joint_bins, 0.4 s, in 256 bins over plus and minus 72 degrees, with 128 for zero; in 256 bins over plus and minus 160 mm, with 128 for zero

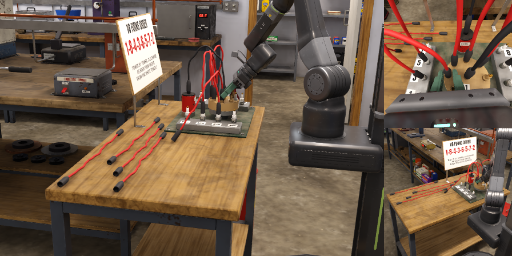R joints 43 31 108 75 34 -113, 443 -214 124, 68 10 -73, 14 -99 -1, 22. Torso joints 498. Base. Camera 190 1677 576, 19 -93 -30, -98 -20 2

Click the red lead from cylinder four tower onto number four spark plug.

128 128 128 128 128 128 66 128 128 128 128
